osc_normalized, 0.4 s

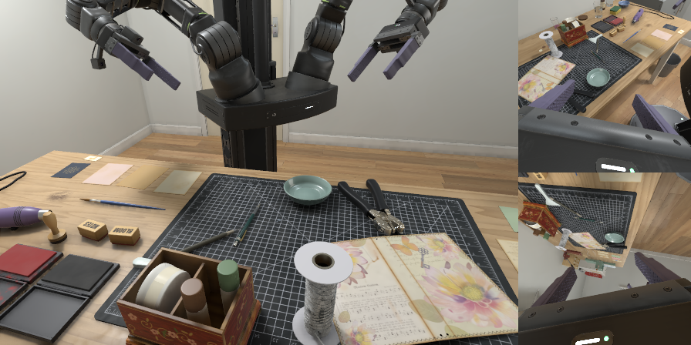R 230 -420 262, 72 44 -54, -68 62 -39, 110. L 448 19 251, 6 -78 -62, -97 10 -22, 110. Camera 967 -577 400, -77 42 -48, 50 87 -4

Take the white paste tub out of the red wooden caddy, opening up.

[0.500, -0.225, -0.055, -0.117, 0.050, -0.611, -0.78, 0.000, 0.001, 0.000, 0.000, 0.000, 0.000, -1.00]
